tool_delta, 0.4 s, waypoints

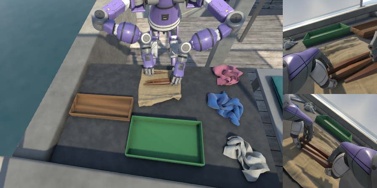R -14 791 662, 4 100 -4, 2 -4 -100, 15, tips 15 33 124, 21 63 125, 4 63 125, -12 62 122. L 118 822 607, -32 95 -1, 3 2 100, 45, tips 15 -17 125, 21 -76 125, 4 -77 125, -13 -76 122. Base. Camera 1647, -9 85 52, 99 11 0

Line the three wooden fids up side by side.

R498510500500500500486t500511497i499494498m500497499r500499500 L500513501500500500497t500499500i500502500m500500500r500500500 B501500500
